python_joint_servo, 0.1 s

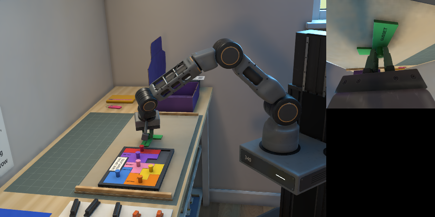R joints 25 37 86 -29 59 103, 500 -293 857, -16 -39 -91, 93 -38 0, 16. Torso joints 387. Base. Camera 1067 899 1451, -45 -82 -35, -87 49 -6
arm.servo_j([0.439, 0.645, 1.500, -0.508, 1.034, 1.792])
arm.gripper.move(0.016)
torso.move(0.387)
base.move(0.000, 0.000, 0.000)

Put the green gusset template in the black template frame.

arm.servo_j([0.437, 0.629, 1.500, -0.503, 1.048, 1.786])
arm.gripper.move(0.000)
